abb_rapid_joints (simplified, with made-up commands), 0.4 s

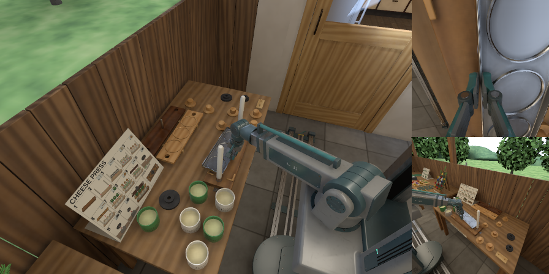R joints 34 74 25 25 2 -69 -119, 479 -278 65, 10 -2 -100, 99 -10 10, 4. Torso joints 682. Base. Camera 328 480 1030, 25 -64 -73, -93 -36 -1
MoveAbsJ [33.9,74.0,24.8,25.2,2.4,-68.8,-118.7], v10, fine, tool0;
g_MoveTo 3.8;
Set_torso [682.5];
Set_base [0.0,0.0,0.0];

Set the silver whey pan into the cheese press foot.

MoveAbsJ [36.9,73.0,11.9,12.3,3.6,-67.0,-127.8], v150, fine, tool0;
g_MoveTo 0.0;
